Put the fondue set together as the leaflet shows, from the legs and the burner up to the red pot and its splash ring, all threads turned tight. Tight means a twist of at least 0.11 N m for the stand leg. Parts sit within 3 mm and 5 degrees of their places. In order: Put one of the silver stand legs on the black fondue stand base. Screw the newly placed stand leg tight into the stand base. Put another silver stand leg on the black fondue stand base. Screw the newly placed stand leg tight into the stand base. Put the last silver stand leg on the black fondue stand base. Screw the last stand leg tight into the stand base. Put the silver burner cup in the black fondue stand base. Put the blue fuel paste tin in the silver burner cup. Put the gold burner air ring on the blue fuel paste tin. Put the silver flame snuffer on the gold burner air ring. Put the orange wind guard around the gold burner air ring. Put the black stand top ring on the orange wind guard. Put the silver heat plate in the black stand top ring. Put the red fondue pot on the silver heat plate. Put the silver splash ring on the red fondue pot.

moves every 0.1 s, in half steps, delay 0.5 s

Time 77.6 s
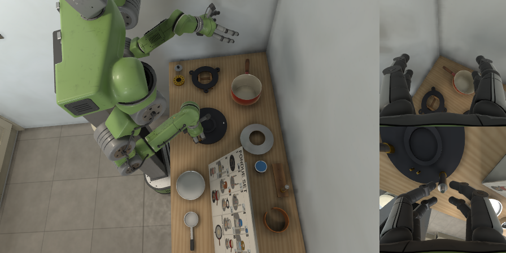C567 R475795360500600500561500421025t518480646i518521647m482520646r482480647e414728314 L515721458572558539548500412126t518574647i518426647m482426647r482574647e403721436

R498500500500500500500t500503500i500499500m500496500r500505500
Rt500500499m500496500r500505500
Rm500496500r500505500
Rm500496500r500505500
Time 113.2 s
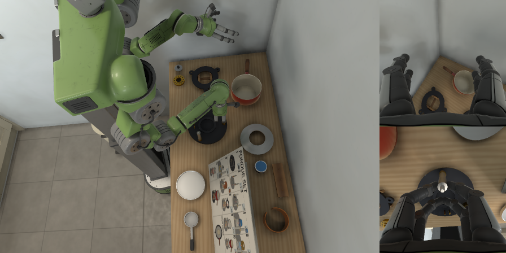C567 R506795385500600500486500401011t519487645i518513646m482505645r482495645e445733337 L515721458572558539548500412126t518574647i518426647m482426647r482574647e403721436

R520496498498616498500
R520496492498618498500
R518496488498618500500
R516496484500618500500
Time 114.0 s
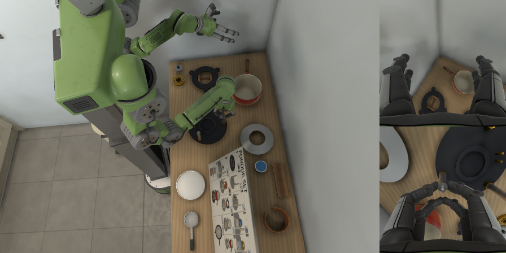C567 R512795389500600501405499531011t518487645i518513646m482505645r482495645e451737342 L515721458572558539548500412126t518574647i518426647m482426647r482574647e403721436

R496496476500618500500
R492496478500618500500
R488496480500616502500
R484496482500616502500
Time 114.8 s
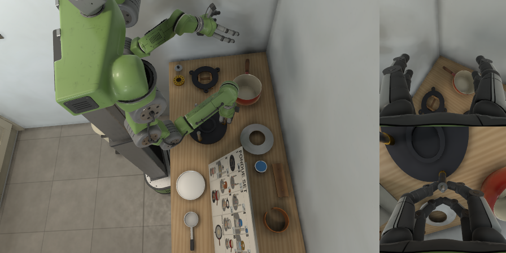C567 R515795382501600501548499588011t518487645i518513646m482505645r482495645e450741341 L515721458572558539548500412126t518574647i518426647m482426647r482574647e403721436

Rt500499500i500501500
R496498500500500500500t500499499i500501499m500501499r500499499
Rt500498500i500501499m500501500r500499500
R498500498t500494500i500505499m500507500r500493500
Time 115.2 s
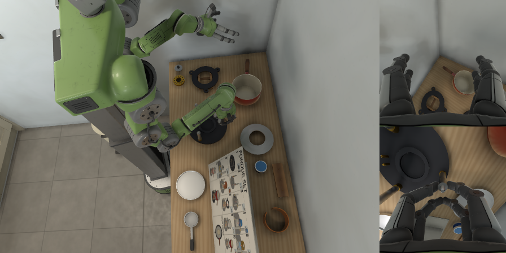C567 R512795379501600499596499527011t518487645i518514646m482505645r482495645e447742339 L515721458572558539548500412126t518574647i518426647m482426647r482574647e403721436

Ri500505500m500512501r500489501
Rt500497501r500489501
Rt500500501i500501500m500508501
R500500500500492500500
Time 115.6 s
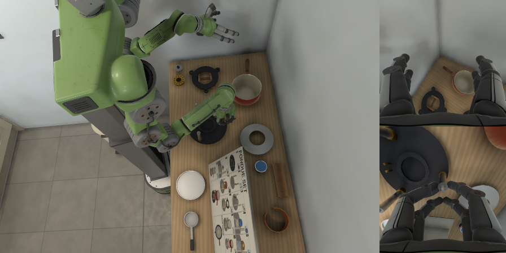C567 R512795379500600500598500522016t518484645i518517647m482507645r482493645e447742339 L515721458572558539548500412126t518574647i518426647m482426647r482574647e403721436

R506498502500452500500r500498500
R512498506500408500500
R514498510500388500500
R512500512500386500500
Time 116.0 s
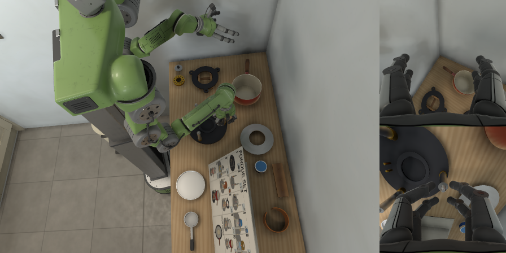C567 R512795379500600500598500522026t518479646i518521646m482518646r482482646e447742339 L515721458572558539548500412126t518574647i518426647m482426647r482574647e403721436

R510500514500384500500
R506498516500384500500
R502498518502384500500
R496498516502384500500
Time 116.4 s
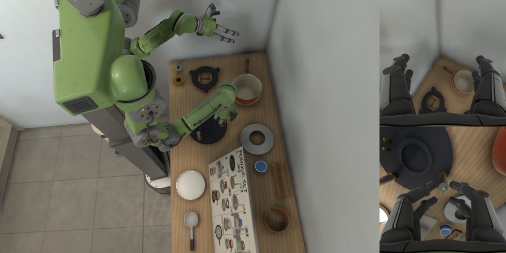C567 R513795380500600500578500563025t518480647i518521646m482520646r482480646e448742340 L515721458572558539548500412126t518574647i518426647m482426647r482574647e403721436

R492500516500384500500
R490498516500384498500
R488498512500384500500
R484500508500384500500
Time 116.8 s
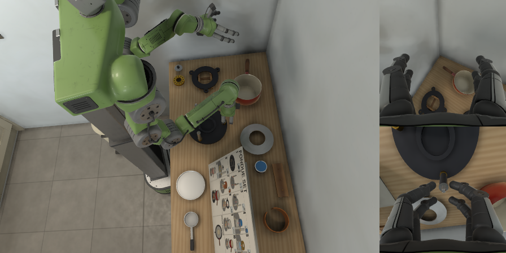C567 R516795383500600500502500600025t518480647i518521646m482520646r482480646e451740342 L515721458572558539548500412126t518574647i518426647m482426647r482574647e403721436

R482498506502384500500
R480498504500384500500
R480500500500384500500
R482500494500386500500
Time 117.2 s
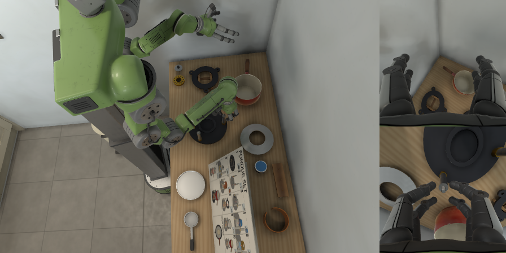C567 R514795387500600500425500566025t518480647i518521646m482520646r482480646e452739342 L515721458572558539548500412126t518574647i518426647m482426647r482574647e403721436

R484498490500384500500
R486498488500384500500
R488500486500384500500
R490500484500384500500
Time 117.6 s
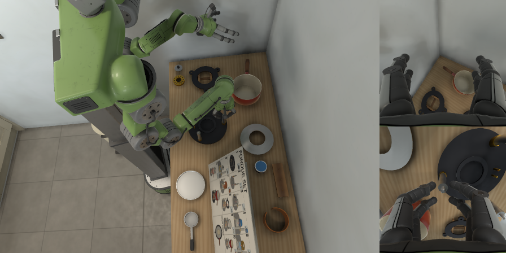C567 R510795388500600500401500486025t518480647i518521646m482520646r482480646e450738341 L515721458572558539548500412126t518574647i518426647m482426647r482574647e403721436

R494500482500384500500
R498500480500384500500
R502498482500386500500
R506498484500384500500
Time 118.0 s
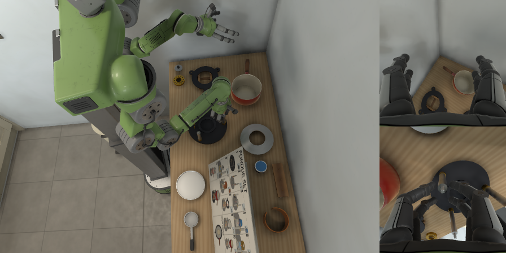C567 R507795386500600499447499415025t518480647i518521646m482520646r482480646e447736339 L515721458572558539548500412126t518574647i518426647m482426647r482574647e403721436

R510500484500384500500
R512500488500392500500t500503500i500498500m500498500r500502500
R508500494500432500500t500505500i500496500m500495500r500505500
R502498498500476500500t500505500i500496500
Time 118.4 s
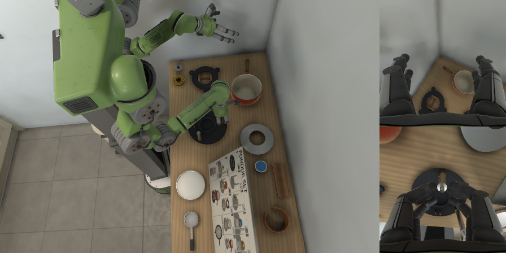C567 R506795382500600499530499405025t518480647i518521646m482520646r482480646e445733337 L515721458572558539548500412126t518574647i518426647m482426647r482574647e403721436

Rt500505500i500496500m500495500r500505500
Rt500505500i500496500m500495500r500505500
Rt501500500i500496500m500495500r500505500
Ri500501500m500495500r500505500
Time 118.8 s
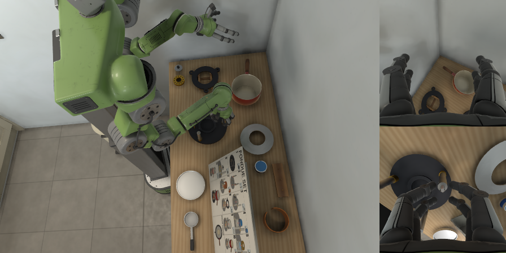C567 R509795380500600500589500455023t518481647i518520646m482519646r482480646e444731337 L515721458572558539548500412126t518574647i518426647m482426647r482574647e403721436

Ri500501500m500495500r500505500
Rm500495500r500505500
Rm500495500r500505500
Rt500502499i500498499m500499499r500501499
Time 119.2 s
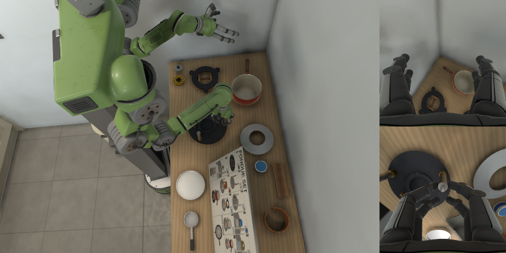C567 R509795380500600500591500459015t518486647i518517647m482513647r482486647e444731337 L515721458572558539548500412126t518574647i518426647m482426647r482574647e403721436

Rt500514494i500481492m500484491r500516491
Rt500525487i500466481m500469479r500531479
Rt500531481i500458472m500461470r500539470
Ri500459473
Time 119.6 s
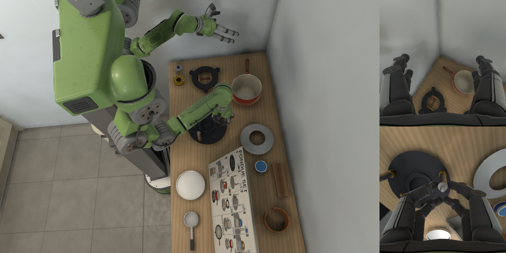C567 R509795380500600500591500459017t519484647i518517647m482507647r482493647e444731337 L515721458572558539548500412126t518574647i518426647m482426647r482574647e403721436

hold
hold
R494498504500548500500
R488498510500596500500
R488498512500616500500
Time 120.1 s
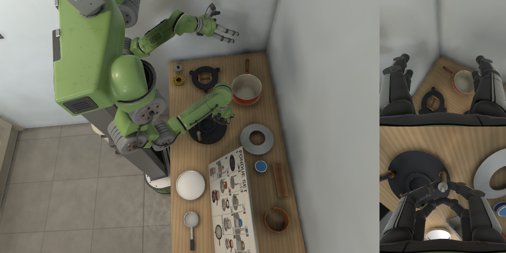C567 R509795380500600500591500459011t519488646i518514645m482505645r482495645e444731337 L515721458572558539548500412126t518574647i518426647m482426647r482574647e403721436

R492498516500618500500
R496498516500616500500
R500498516500616498500
R504498516500618498500
R508498514500618500500
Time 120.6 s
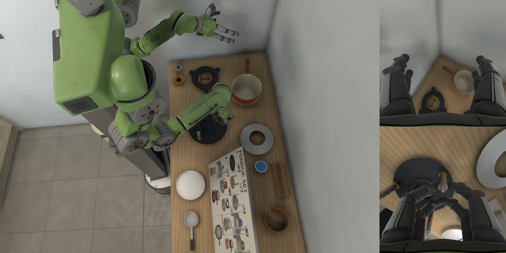C567 R507795381500600499572500431011t519488645i518514646m482504645r482495645e444732337 L515721458572558539548500412126t518574647i518426647m482426647r482574647e403721436

R512498512500618500500
R514498508500618500500
R516498504500616498500
R518498500500616498500
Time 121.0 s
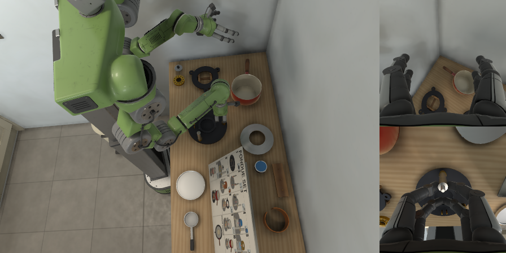C567 R506795385500600499494499400011t519488646i518514645m482504645r482495645e445734338 L515721458572558539548500412126t518574647i518426647m482426647r482574647e403721436

R518498496500618500500
R518498492500618500500
R516498488498616500500
R514498486498618500500
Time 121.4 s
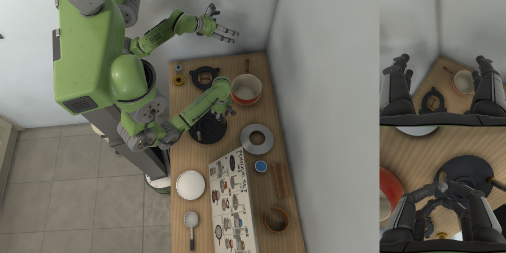C567 R508795388499600500419499441011t519488646i518514645m482504645r482495645e448737340 L515721458572558539548500412126t518574647i518426647m482426647r482574647e403721436

R510498482500618500500
R508498480500616500500
R504498478500616500500
R500498478498616500500t500529483i500459473r500537472
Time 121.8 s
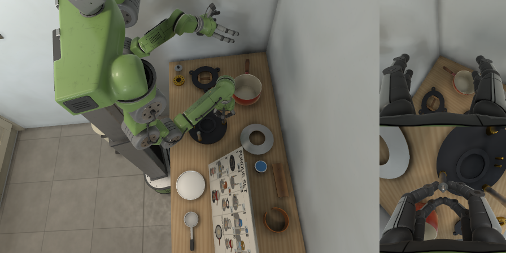C567 R512795389500600501403500524011t519488645i518514646m482504645r482495645e451739342 L515721458572558539548500412126t518574647i518426647m482426647r482574647e403721436

R494498478498618500500
R490498480500616500500
R488498482500616500500
R484498484500618502500
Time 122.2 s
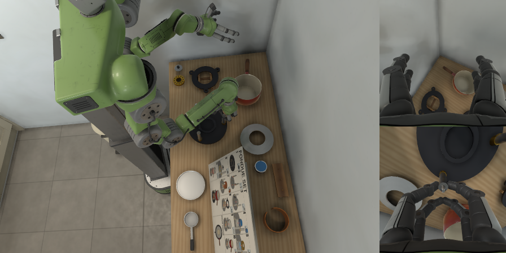C567 R515795386500600501456499590011t519488645i518515646m482504645r482495645e452740342 L515721458572558539548500412126t518574647i518426647m482426647r482574647e403721436

R482498488500618502500
R482498492500608500500t500522488i500467481m500470480r500530480
R488498496500568500500t500508497i500488496m500489495r500511495
Rt500499500i500500501m500501500r500499500
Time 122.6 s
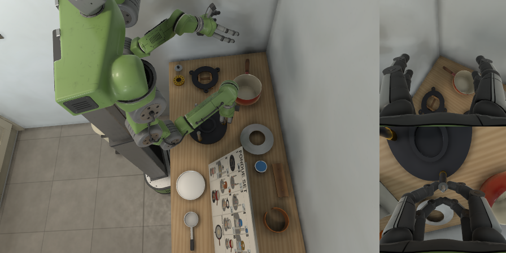C567 R515795382501600500541500591011t519488645i518515646m482504645r482495645e450741341 L515721458572558539548500412126t518574647i518426647m482426647r482574647e403721436

Rt500499500i500501500
R498500500500500500500t500499499i500501499m500501499r500499499
Rt500499499i500502499m500501499r500499499
Rt500495500i500505500m500507500r500493500
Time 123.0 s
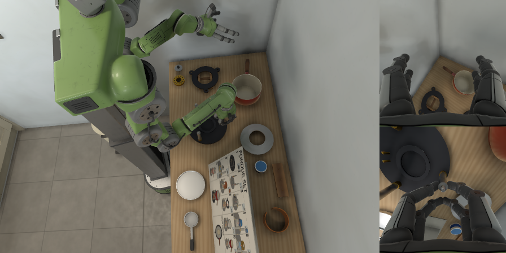C567 R512795379500600500596500529011t519488645i518514646m482505645r482495645e447742339 L515721458572558539548500412126t518574647i518426647m482426647r482574647e403721436

Rt500493500i500507500m500511501r500489501
Rt500495501i500504501m500511502r500489502
Rt500499500i500500501
R500498498500492500500t500501501m500504501r500496501
